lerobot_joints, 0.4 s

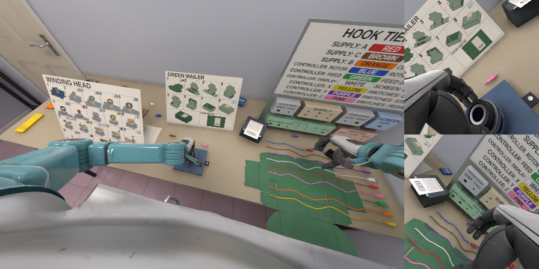R joints 72 82 -90 125 43 -51 60, 420 -352 222, 0 0 -100, 100 0 0, 57, tips 15 11 124, 24 83 125, 6 83 125. L joints 38 41 -78 117 5 -79 84, 384 149 81, 0 0 -100, -100 -9 0, 46, tips 15 -16 124, 24 -78 125, 6 -76 125. Torso joints 421. Base. Head 14 55. Camera 105 17 667, 56 14 -82, 24 -97 0
{"right_j1.pos": 72.2, "right_j2.pos": 82.1, "right_j3.pos": -89.9, "right_j4.pos": 124.6, "right_j5.pos": 42.9, "right_j6.pos": -51.1, "right_j7.pos": 59.8, "right_grip.pos": 60, "right_thumb_x.pos": 14.5, "right_thumb_y.pos": 10.9, "right_thumb_z.pos": 124.2, "right_index_x.pos": 23.9, "right_index_y.pos": 83.3, "right_index_z.pos": 125.1, "right_middle_x.pos": 6.3, "right_middle_y.pos": 83.1, "right_middle_z.pos": 125.0, "left_j1.pos": 37.7, "left_j2.pos": 40.5, "left_j3.pos": -78.5, "left_j4.pos": 116.8, "left_j5.pos": 5.0, "left_j6.pos": -79.4, "left_j7.pos": 84.2, "left_grip.pos": 48, "left_thumb_x.pos": 14.8, "left_thumb_y.pos": -16.3, "left_thumb_z.pos": 124.4, "left_index_x.pos": 23.8, "left_index_y.pos": -78.5, "left_index_z.pos": 125.3, "left_middle_x.pos": 6.2, "left_middle_y.pos": -76.2, "left_middle_z.pos": 125.0, "t1.pos": 421.2, "forward.pos": 0.0, "left.pos": 0.0, "turn_left.pos": 0.0, "pan.pos": 14.0, "tilt.pos": 54.8}

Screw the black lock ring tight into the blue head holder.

{"right_j1.pos": 72.2, "right_j2.pos": 82.0, "right_j3.pos": -89.9, "right_j4.pos": 124.6, "right_j5.pos": 42.9, "right_j6.pos": -51.2, "right_j7.pos": 59.8, "right_grip.pos": 60, "right_thumb_x.pos": 14.7, "right_thumb_y.pos": 10.6, "right_thumb_z.pos": 124.2, "right_index_x.pos": 23.9, "right_index_y.pos": 84.0, "right_index_z.pos": 125.5, "right_middle_x.pos": 6.3, "right_middle_y.pos": 84.0, "right_middle_z.pos": 125.0, "left_j1.pos": 37.8, "left_j2.pos": 41.4, "left_j3.pos": -78.5, "left_j4.pos": 116.9, "left_j5.pos": 5.5, "left_j6.pos": -76.9, "left_j7.pos": 80.8, "left_grip.pos": 29, "left_thumb_x.pos": 15.6, "left_thumb_y.pos": -29.1, "left_thumb_z.pos": 122.5, "left_index_x.pos": 22.8, "left_index_y.pos": -72.5, "left_index_z.pos": 124.3, "left_middle_x.pos": 6.3, "left_middle_y.pos": -72.5, "left_middle_z.pos": 124.1, "t1.pos": 421.2, "forward.pos": 0.0, "left.pos": 0.2, "turn_left.pos": 0.0, "pan.pos": 14.0, "tilt.pos": 54.8}
